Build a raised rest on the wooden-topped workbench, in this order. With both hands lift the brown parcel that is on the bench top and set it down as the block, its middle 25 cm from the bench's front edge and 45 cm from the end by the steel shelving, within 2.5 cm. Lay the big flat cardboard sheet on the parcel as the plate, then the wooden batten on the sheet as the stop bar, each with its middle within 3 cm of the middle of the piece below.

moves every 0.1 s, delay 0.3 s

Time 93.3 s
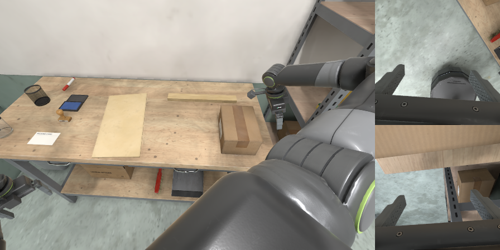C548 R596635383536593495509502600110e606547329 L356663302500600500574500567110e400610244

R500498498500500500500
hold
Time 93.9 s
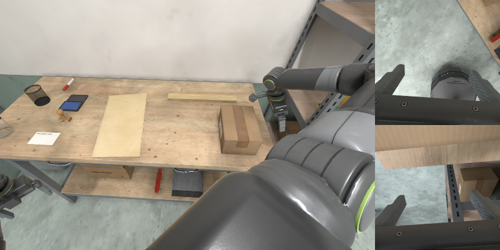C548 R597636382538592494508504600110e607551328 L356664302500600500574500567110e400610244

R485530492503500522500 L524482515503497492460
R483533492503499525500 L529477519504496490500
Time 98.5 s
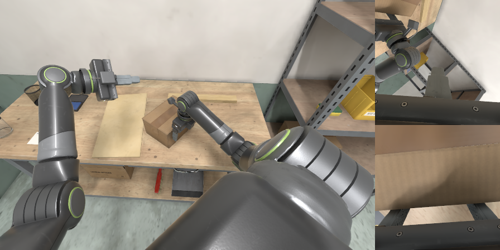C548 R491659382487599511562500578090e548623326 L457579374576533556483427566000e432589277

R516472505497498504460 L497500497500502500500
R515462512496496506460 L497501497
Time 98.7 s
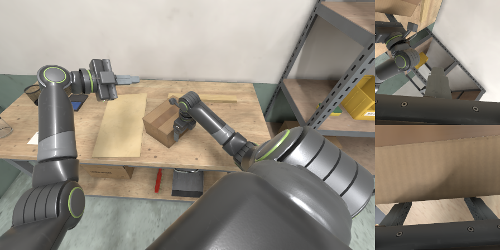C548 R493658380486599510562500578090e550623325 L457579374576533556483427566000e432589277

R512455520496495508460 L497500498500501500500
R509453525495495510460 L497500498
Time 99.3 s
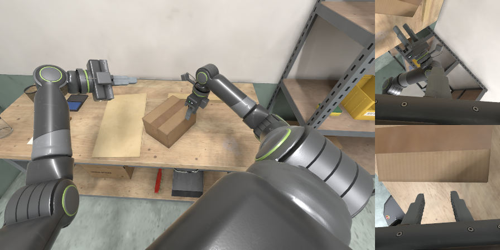C548 R501634391471596501554516583036e566604339 L455580374578533554485427567000e429587277

R495454535500496518500 L502502498500499500500
R494454534500496519500 L502502497500498500500
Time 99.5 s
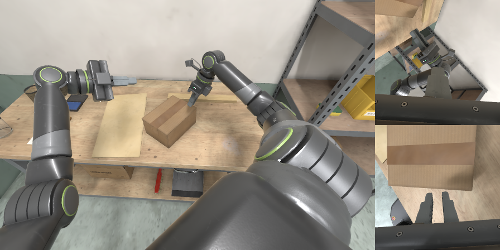C548 R501624399461592497549523584008e568596345 L454580374578533554484427567000e428587277

R495453533501495519500 L503502496
R495453531502496518500 L503502497501499500500
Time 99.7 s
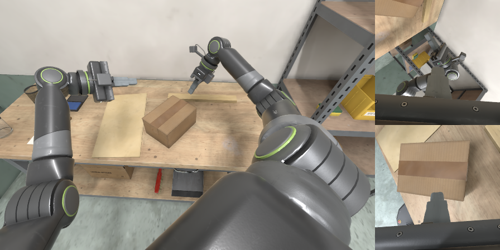C548 R500614407450586494543531585000e566589350 L455581374577533554484427567000e429588277

R496455527503497517500 L503501497501499500500
R497460522503497515500 L502501497500499500500
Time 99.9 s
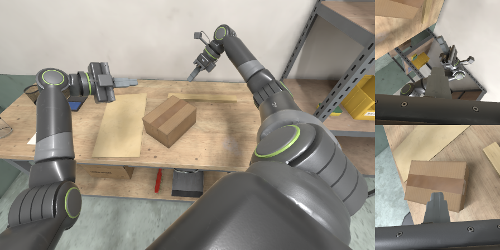C548 R498604415437578492535537586000e563583354 L455582374577533555483427567000e430589276

R499470514502498511500 L502500497
R499481507501499507500 L501500497
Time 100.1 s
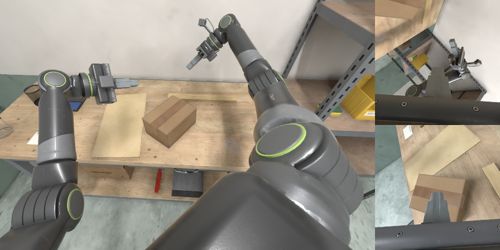C548 R497593423428568491526540588000e558576358 L456582374576533556483427566000e430590276

R500491501 L501499497
hold
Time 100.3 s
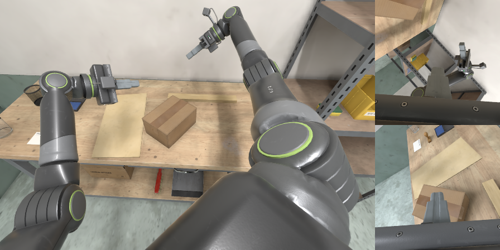C548 R497585428421560490520541589000e553570361 L456583374576533557482427566000e431591276

hold
R500499497
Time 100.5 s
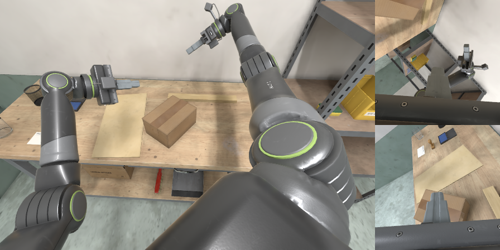C548 R497582429418557490517541590000e550565362 L456583374576533557482427566000e432591275

hold
hold
R500501496 L500502497
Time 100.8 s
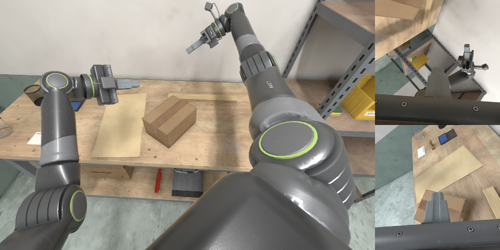C548 R497582429418557490517541590000e550565363 L456583374576533557482427566000e432591276

R500505496e495504501 L500506497e499504501
R500510496e495510502 L500510498e498509502
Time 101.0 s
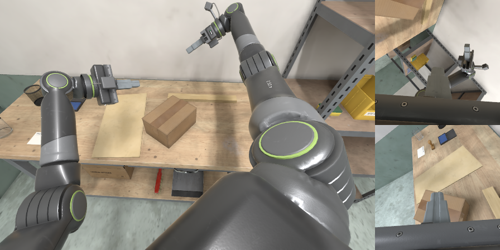C548 R497582430418557490518541589000e549565363 L456583374576533557482427566000e432591275

R500514496e494513502 L500514498e498512502
R500517497e494515502 L500517498e498515501
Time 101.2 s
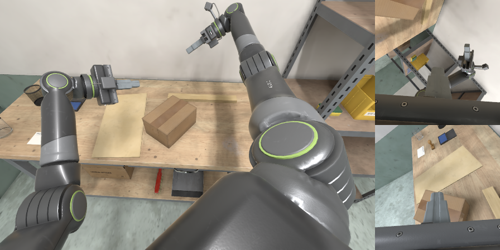C548 R497582430419557490518541589000e550565363 L456583374576533557482427566000e432591275

R500521496e494518501 L500521498e499518501
R500524496e495521501 L500524497e499520501
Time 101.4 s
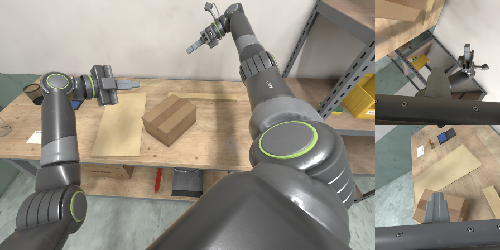C548 R497582430419557490518541589000e550565363 L456583374576533557482427566000e432591276

R500526496e495521501 L500526497e500521500
R500523496e494519501 L501523498e499519501
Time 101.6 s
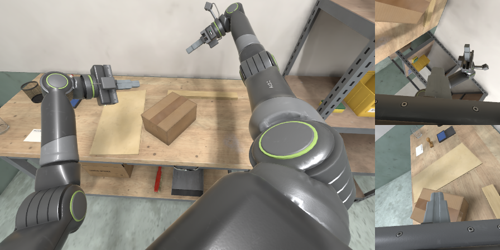C548 R497582430419557490518541589000e550565363 L456583374576533557482427566000e432591275

R500518497e494517502 L501519498e499517502
R500519497e494518502 L500520497e498518501
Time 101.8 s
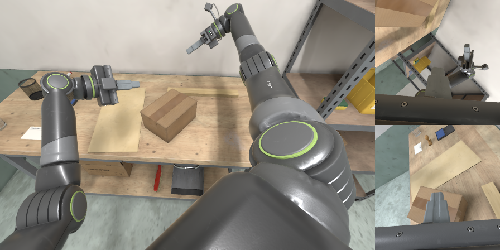C548 R497583430419557490518541589000e550565363 L456584374576533557482427566000e432592275

R500521496e495519501 L500521497e498519501
R500521496e495519501 L500520498e498518501
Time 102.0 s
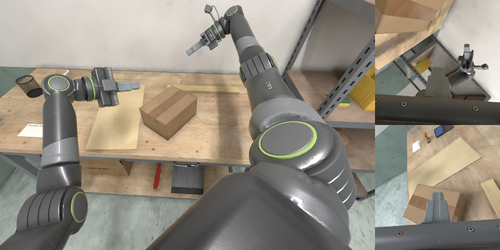C548 R497584430419557490518541589000e550566362 L456585374576533557482427566000e432592275

R500520496e494518501 L500520498e498518501
R500518496e494517502 L500519498e498518501
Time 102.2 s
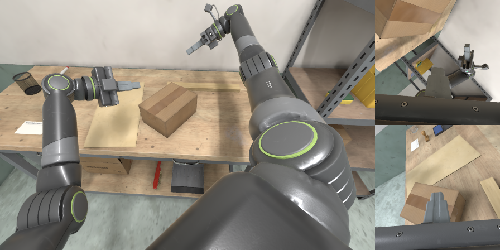C548 R497584430418557490518541589000e550565363 L456584374576533557482427566000e432592275

R500519497e494518502 L500520498e498518501
R500520497e495519502 L500520498e499518501
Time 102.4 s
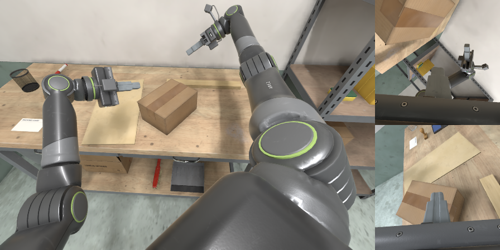C548 R497584430419557490518541589000e550567363 L456584374576533557482427566000e432593275

R500521496e495519501 L500521498e499519501
R500520496e495519501 L500520498e499519501
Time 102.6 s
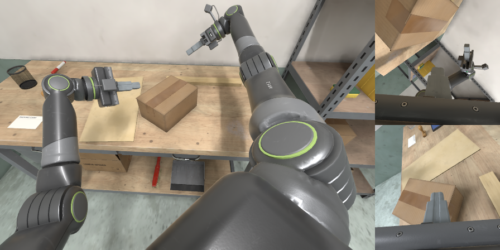C548 R497584430419557490518541589000e550566363 L456584374576533557482427566000e432592275

R500521497e495519501 L500522498e499519501
R500521497e495519501 L500521498e499519501
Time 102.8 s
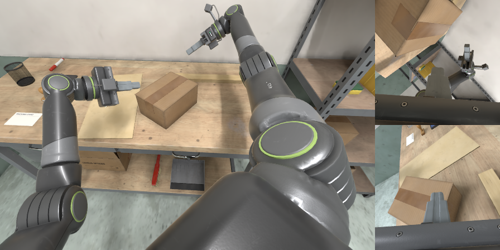C548 R497583430418557490518541589000e549567363 L456584374576533557482427566000e432593275

R500520497e495518501 L500520498e499519501
R500519497e495518501 L500519497e499519501
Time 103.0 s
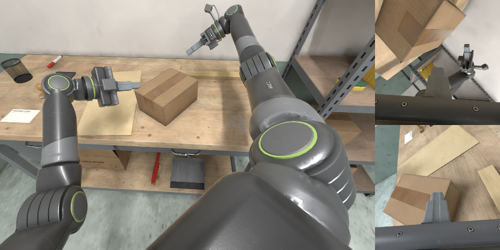C548 R497584430419557490518541589000e550566363 L456584374576533557482427566000e432592275

R500519496e495519501 L500520497e499519501
R500520496e495519501 L500521498e499519501
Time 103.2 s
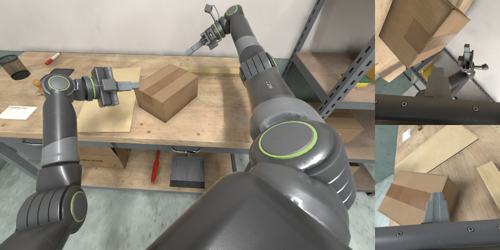C548 R497584430418557490518541589000e550566363 L456584374576533557482427566000e432592275

R500521497e495519501 L500521498e499519501
R500521497e495519501 L500520498e499519501
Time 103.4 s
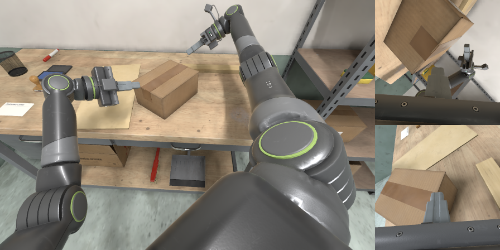C548 R497584430418557490518541589000e549565363 L456584374576533557482427566000e432592275

R500519497e495518501 L500519498e499518501
R500516497e495516502 L500516498e498516502
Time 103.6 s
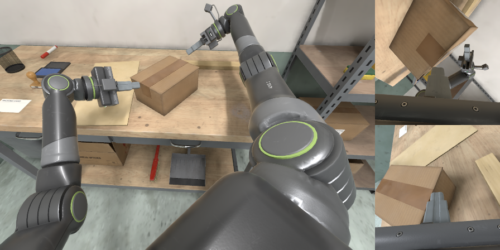C548 R497583430419557490518541589000e550565363 L456584374576533557482427566000e432592276

R500511497e495514502 L500512498e498514502
R500507497e495508502 L501507498e499508502
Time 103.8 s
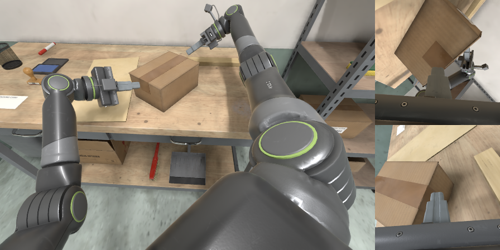C548 R497584430418557490518541589000e549565363 L456584374576533557482427566000e432592276

R500503497 L501503498
hold
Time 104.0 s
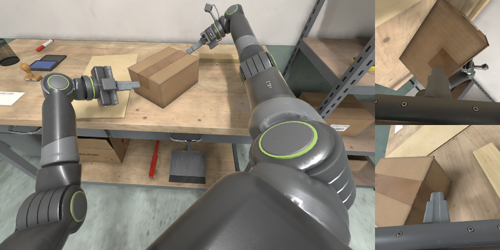C548 R497583430418557490518541589000e549565363 L456584374576533557482427566000e432591276

hold
hold
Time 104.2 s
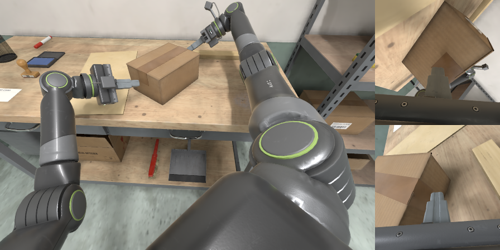C548 R497582430419557490518541589000e549564363 L456582374576533557482427566000e432591276

hold
R498500494 L502500500
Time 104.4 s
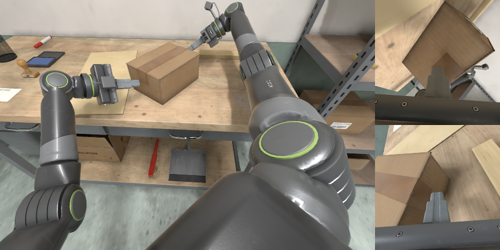C548 R497582430418557490518541589000e549564363 L456582374576533557482427566000e432591276

R495500491 L505500504
R494500490 L507500507500499500500
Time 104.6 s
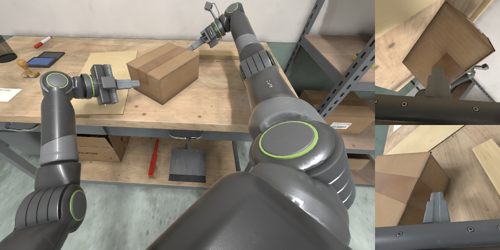C548 R497582430418557490518541589000e549564363 L456583374576533557482427566000e432591276

R492500488 L508501508
R492501488501499500500 L508501507
